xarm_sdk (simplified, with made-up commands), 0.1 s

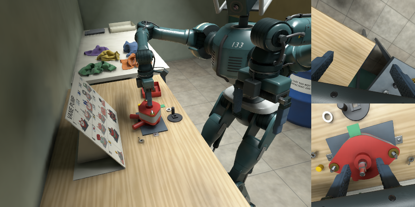R 448 -139 123, 0 -1 -100, 32 95 -1, 50. L 406 389 289, 0 0 -100, 0 100 0, 110. Base. Camera 850 689 624, -41 -77 -49, -86 50 -8
right.set_servo_cartesian([448.2, -138.8, 123.1, -179.5, -0.1, 161.3])
right.set_gripper_position(383)
left.set_servo_cartesian([405.8, 388.7, 289.3, 180.0, 0.0, 180.0])
left.set_gripper_position(850)
base.move(0.0, 0.0, 0.0)

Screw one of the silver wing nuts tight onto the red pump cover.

right.set_servo_cartesian([456.2, -129.7, 177.1, -179.5, -0.1, 154.3])
right.set_gripper_position(244)
left.set_servo_cartesian([405.6, 388.9, 289.4, 180.0, 0.0, 180.0])
base.move(-0.2, -0.1, 0.0)
